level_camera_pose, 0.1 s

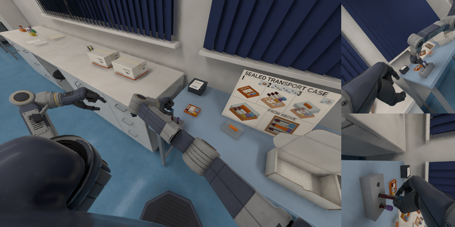R 6 484 434, 66 75 -6, 9 0 100, 0, tips 15 38 124, 16 60 125, 7 44 65, -10 41 57, -22 41 52. L -344 390 400, 57 78 26, -71 62 -32, 23, tips 15 -20 124, 15 -73 125, 6 -43 74, -10 -41 66, -21 -39 60. Base. Head 20 48. Camera 596, 0 75 66, 100 0 0
R502621358566575494509500600000t500500500i500500500m500500500r500500500l500500500 L414597350557578526429562468023t500500500i500500500m500500500r500500500l500500500 B500500500 E500500

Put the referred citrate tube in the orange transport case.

R505614361559580495512498599000t501512495i502489496m500500498 Li499500500m500499500l501500500
